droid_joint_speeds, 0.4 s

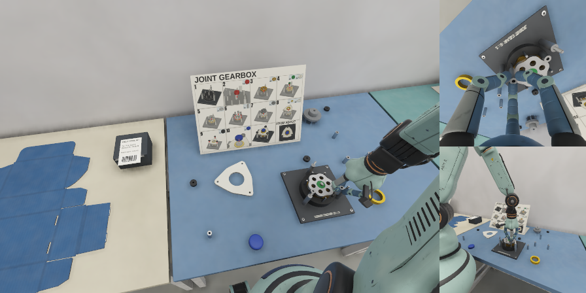R joints 44 15 135 21 27 -90, 257 -225 105, 8 5 -100, 89 45 10, 9, tips 0 -11 147, 11 7 146, -11 7 146. Torso joints 306. Base. Camera 42 197 700, 59 -11 -80, -18 -98 0

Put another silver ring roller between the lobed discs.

[0.00, 0.05, 0.02, 0.05, -0.06, -0.06, 1.00, 0.000, 0.000, 0.000, 0.000, 0.000, 0.000, 0.000, 0.000, 0.000, 0.000, 0.000, 0.000, 0.000]
